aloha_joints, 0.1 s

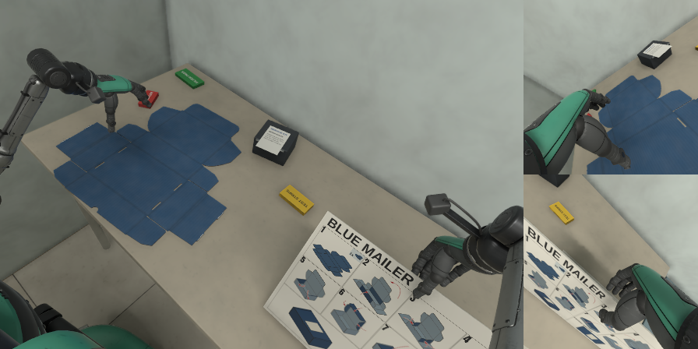R joints -36 116 29 64 119 -74 -8, 482 -545 259, -41 8 -91, 91 -4 -42, 36, tips 15 21 124, 21 73 125, 4 72 125, -12 73 121, -27 75 109. L joints 35 20 -8 112 23 -92 10, 561 207 216, 12 -5 -99, -98 12 -13, 96, tips 15 12 123, 21 -106 124, 4 -106 125, -13 -107 122, -28 -104 102. Torso joints 267. Base. Camera 132 -331 775, 61 21 -76, 47 -88 13
[0.609, 0.348, -0.135, 1.949, 0.407, -1.601, 0.183, 1.00, 0.015, 0.012, 0.123, 0.021, -0.106, 0.124, 0.004, -0.106, 0.125, -0.013, -0.107, 0.122, -0.028, -0.104, 0.102, -0.620, 2.023, 0.505, 1.122, 2.070, -1.283, -0.138, 0.38, 0.015, 0.021, 0.124, 0.021, 0.073, 0.125, 0.004, 0.072, 0.125, -0.012, 0.073, 0.121, -0.027, 0.075, 0.109, 0.267, 0.000, 0.000, 0.000]

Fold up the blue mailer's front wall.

[0.610, 0.348, -0.136, 1.948, 0.407, -1.600, 0.183, 1.00, 0.015, 0.012, 0.123, 0.021, -0.106, 0.124, 0.004, -0.106, 0.125, -0.013, -0.107, 0.122, -0.028, -0.104, 0.102, -0.656, 2.090, 0.542, 1.016, 2.121, -1.337, -0.175, 0.38, 0.015, 0.021, 0.124, 0.020, 0.073, 0.125, 0.004, 0.072, 0.125, -0.012, 0.073, 0.121, -0.027, 0.075, 0.109, 0.267, 0.000, 0.000, 0.000]
